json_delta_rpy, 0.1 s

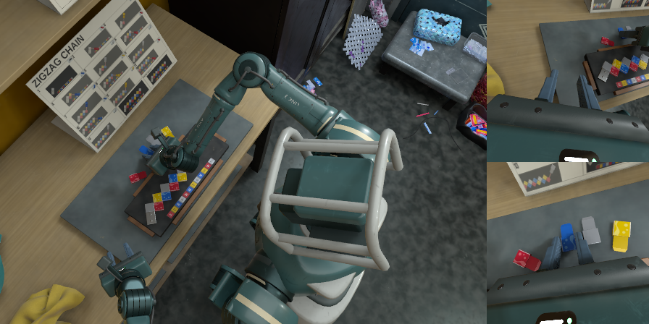R 551 -13 33, 71 0 -71, 0 -100 0, 25. L 405 276 126, 67 -31 -67, -42 -91 0, 35. Base. Camera 92 279 1229, 16 -34 -93, -83 -56 6

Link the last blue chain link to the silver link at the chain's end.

{"right": {"position": {"x": 0.1, "y": -0.1, "z": 7.1}, "grip": 0.21}}
